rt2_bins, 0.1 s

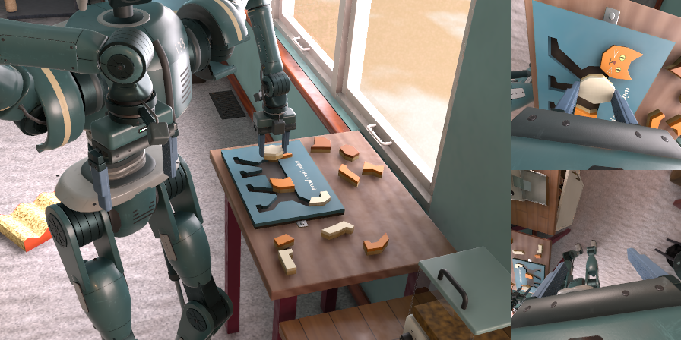R 385 -250 495, 0 0 -100, 0 -100 0, 110. L 24 469 69, 0 0 -100, 49 87 0, 56. Base. Camera 1052 -715 1070, -56 61 -56, 72 69 3

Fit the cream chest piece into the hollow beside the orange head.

0 128 128 128 128 128 128 0 127 128 126 128 128 128 136 128 128 128
